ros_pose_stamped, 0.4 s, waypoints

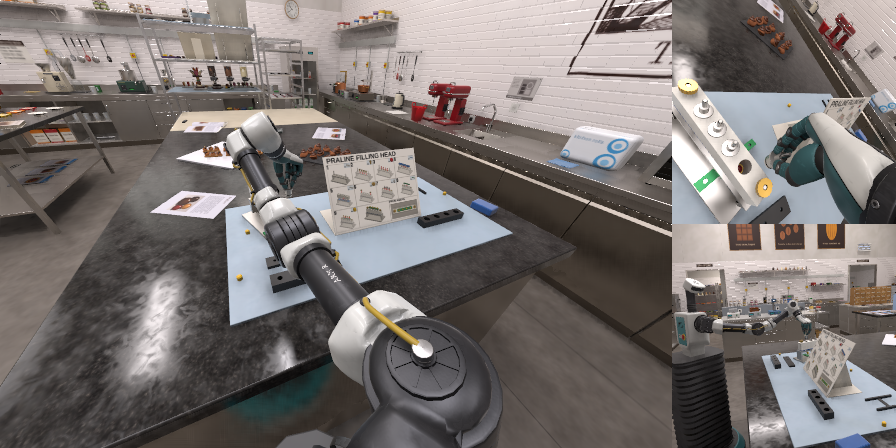R 561 -597 222, 0 0 -100, 11 -99 0, 7, tips 15 33 124, 23 54 125, 6 56 125, -11 43 56, -22 42 51. Base. Head -58 34. Camera 58 -81 563, 41 -70 -58, -85 -53 3
pose: {position: {x: 0.5610, y: -0.5967, z: 0.2224}, orientation: {x: -0.998, y: -0.055, z: -0.001, w: 0.001}}
gripper: {position: 0.0069}
thumb: {thumb_x: 0.0146, thumb_y: 0.0332, thumb_z: 0.1241}
index: {index_x: 0.0235, index_y: 0.0540, index_z: 0.1252}
middle: {middle_x: 0.0055, middle_y: 0.0562, middle_z: 0.1254}
ring: {ring_x: -0.0105, ring_y: 0.0426, ring_z: 0.0556}
little: {little_x: -0.0221, little_y: 0.0420, little_z: 0.0509}
base: {forward: 0.0000, left: 0.0000, turn_left: 0.000}
head: {pan: -1.016, tilt: 0.599}

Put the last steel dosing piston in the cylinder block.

pose: {position: {x: 0.5880, y: -0.5721, z: 0.2077}, orientation: {x: -0.997, y: -0.082, z: -0.001, w: 0.002}}
gripper: {position: 0.0000}
thumb: {thumb_x: 0.0136, thumb_y: 0.0462, thumb_z: 0.1201}
index: {index_x: 0.0215, index_y: 0.0470, index_z: 0.1222}
middle: {middle_x: 0.0055, middle_y: 0.0492, middle_z: 0.1224}
ring: {ring_x: -0.0107, ring_y: 0.0428, ring_z: 0.0552}
little: {little_x: -0.0217, little_y: 0.0420, little_z: 0.0509}
base: {forward: 0.0000, left: -0.0001, turn_left: 0.000}
